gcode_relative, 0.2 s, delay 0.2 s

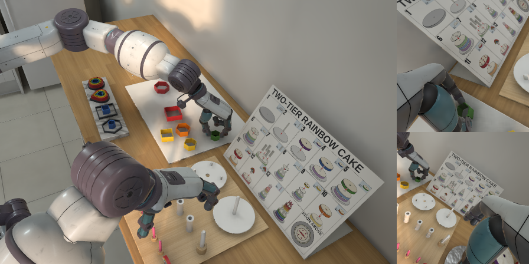R 518 -584 1127, 0 0 -100, 100 0 0, 119, tips 21 -14 152, 30 130 154, 6 130 155. L 880 -250 895, 2 -2 -100, -80 60 -3, 14, tips 22 -34 153, 23 -82 155, 8 -54 89. Base. Camera 339 -887 1711, 42 58 -70, 84 -54 6

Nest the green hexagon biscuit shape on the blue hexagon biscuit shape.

T2 G91 G1 X-2.4 Y2.6 Z19.2 A0.0 B0.0 C-0.5 S0.0
T2 M100 (middle) 0.0 -0.4 -2.3
